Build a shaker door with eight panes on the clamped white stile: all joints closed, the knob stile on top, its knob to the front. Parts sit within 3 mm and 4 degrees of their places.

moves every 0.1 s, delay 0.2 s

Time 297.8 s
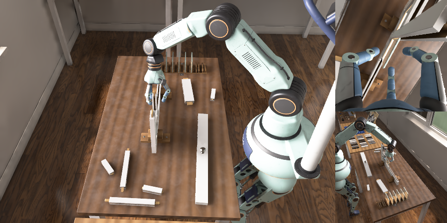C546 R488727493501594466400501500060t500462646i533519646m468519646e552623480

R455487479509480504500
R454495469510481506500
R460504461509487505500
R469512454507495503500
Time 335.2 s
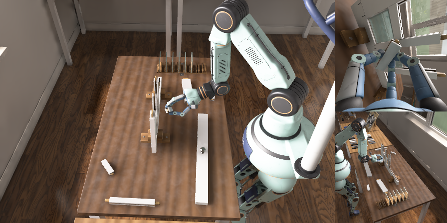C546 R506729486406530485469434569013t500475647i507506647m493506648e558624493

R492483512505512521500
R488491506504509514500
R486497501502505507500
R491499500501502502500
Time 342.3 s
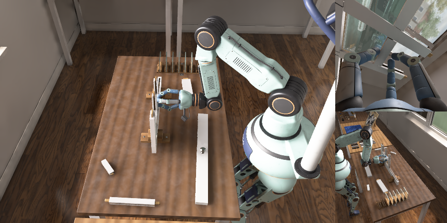C546 R495727490400500502500400500021t500463647i509505647m491505646e545642492

R507501500
R513500499
R517500499
R512500500
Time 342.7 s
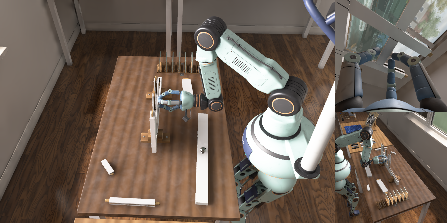C546 R498727490400500502500400500021t500463647i509505647m491505646e545643494

hold
hold
hold
R502501505502502498500t500513500i508505500m492504501
R504502512504503495500
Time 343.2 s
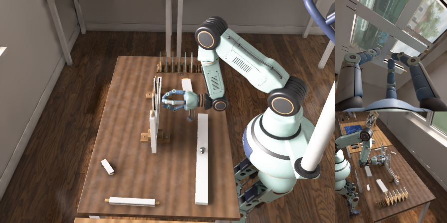C546 R501727490400500502500400500021t500463647i509505647m491505646e546643496

R506502521506505491500t500514499m493504500
R509503529508508487500t500501499i500500499m500500499
R512504539511510483500t500505500i501501500m499501500
R514505547513511480500m499501500
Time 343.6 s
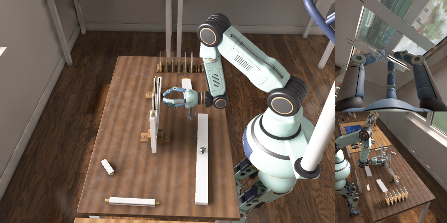C546 R503728497401509508490401493023t500478647i516509647m484509647e551637497

R515505551512511478500t500504500
R516505553512511477500
R515504553511510476500
R515503554509510475500
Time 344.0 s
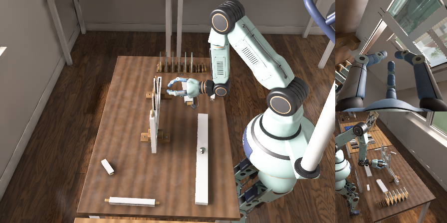C546 R509732519410534527459411479022t500481647i516509647m484509647e563623497

R514502556507509474500
R514501558504509473500
R514499559501509473500
R513497560498510473500
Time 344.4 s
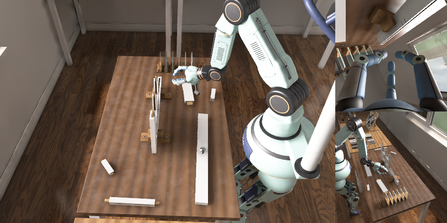C546 R516734543432559544428435476022t500481647i516510647m484510647e571614494

R513497561494510473500
R515497561490510475500
R519496562487510477500
R523495564485509480500
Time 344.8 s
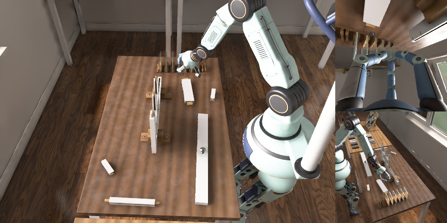C546 R523734569467582547406468490022t500481647i516510647m484510647e573616498

R522498558483507484500
R521502552480505487500
R517507540479501492500
R512511530480498497500
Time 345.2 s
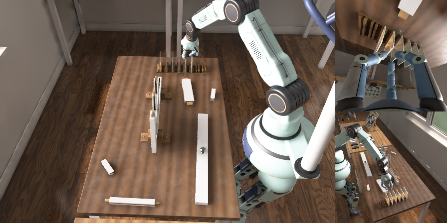C546 R532733595496596527400495505022t500481647i516510647m484510647e572634516

R507514518486497501500
R503516507492497502500
R501510501
R500504500499500500500
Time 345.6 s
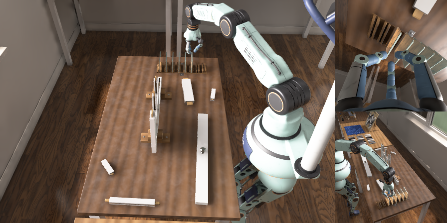C546 R537738606500600501400500503022t500481647i516510647m484510647e575657530

hold
hold
hold
hold
